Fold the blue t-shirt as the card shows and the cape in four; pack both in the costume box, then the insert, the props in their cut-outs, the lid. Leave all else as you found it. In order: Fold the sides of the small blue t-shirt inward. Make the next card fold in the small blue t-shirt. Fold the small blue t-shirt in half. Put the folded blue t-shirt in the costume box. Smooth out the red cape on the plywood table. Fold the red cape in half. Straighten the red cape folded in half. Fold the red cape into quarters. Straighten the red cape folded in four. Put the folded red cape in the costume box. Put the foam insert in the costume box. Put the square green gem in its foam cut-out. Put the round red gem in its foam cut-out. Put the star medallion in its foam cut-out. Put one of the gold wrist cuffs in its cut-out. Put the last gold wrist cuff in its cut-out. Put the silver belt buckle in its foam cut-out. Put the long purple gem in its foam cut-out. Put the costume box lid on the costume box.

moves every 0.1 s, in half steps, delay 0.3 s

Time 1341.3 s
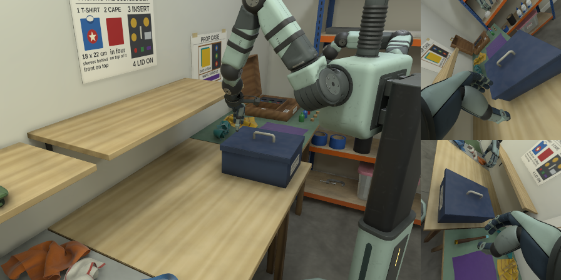C523 R614601619500600500403500477027t513520604i520559605m506559605r492533555e696542595 L527611536500600500476500403065t513500605i518422605m503422605r489421602e533501486

done
